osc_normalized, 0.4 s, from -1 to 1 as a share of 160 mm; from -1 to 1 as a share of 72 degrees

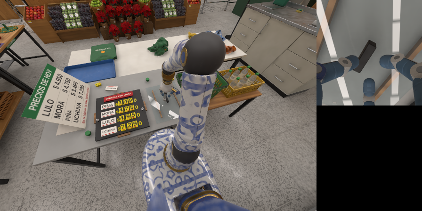R 445 -67 61, 0 0 -100, 2 100 0, 34, tips 0 -25 146, 22 13 147, -22 12 147. Base. Camera 7 130 670, 52 -17 -84, -30 -95 0

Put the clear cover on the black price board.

[-0.010, -0.024, -0.020, 0.004, 0.000, -0.002, 0.52, 0.000, 0.000, 0.000, 0.000, 0.000, 0.000, 0.000, 0.000, 0.000, 0.000, 0.000, 0.000]
